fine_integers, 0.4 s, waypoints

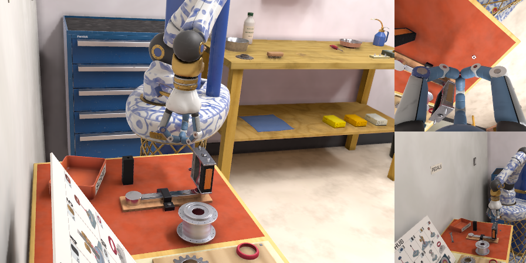R 415 151 95, 1 0 -100, -54 84 -1, 5, tips 0 -11 132, 9 4 132, -9 5 132. Base. Camera 1398 366 555, -91 -16 -39, -21 97 9
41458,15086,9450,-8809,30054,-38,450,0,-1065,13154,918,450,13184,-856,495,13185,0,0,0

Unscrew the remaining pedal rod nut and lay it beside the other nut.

40340,14192,3322,-4006,31095,-48,0,0,-709,12903,427,127,12824,-317,212,12777,-16,-2,-1
